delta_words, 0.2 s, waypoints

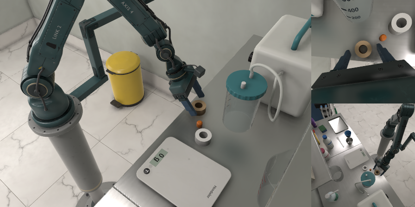R 95 673 617, 45 87 -19, -38 0 -93, 78. Camera 706, -5 73 68, 100 6 0

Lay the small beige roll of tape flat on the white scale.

R right 4 down 9 near 2 tipaway 0
